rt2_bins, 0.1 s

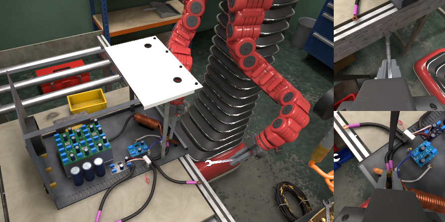R 473 286 65, 34 37 -86, 73 -68 0, 12. L 290 480 23, 53 -26 -81, -43 -90 0, 9. Camera 856 864 916, -37 -59 -72, -87 48 6

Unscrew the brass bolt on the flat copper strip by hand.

0 128 128 128 128 128 143 255 128 128 128 128 128 128 255
